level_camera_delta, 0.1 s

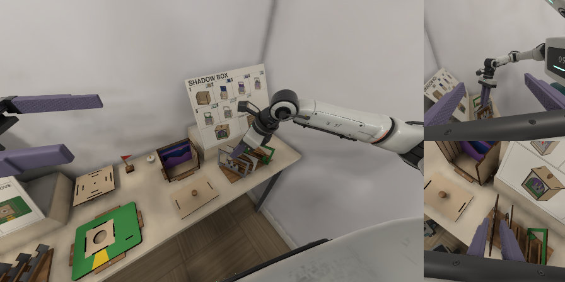R 92 420 365, -33 92 20, 53 1 85, 24. L -203 130 175, 96 7 28, 28 -2 -96, 128. Base. Camera 557, 0 70 72, 100 0 0

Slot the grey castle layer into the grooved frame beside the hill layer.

R500518500 L500500500500500500500
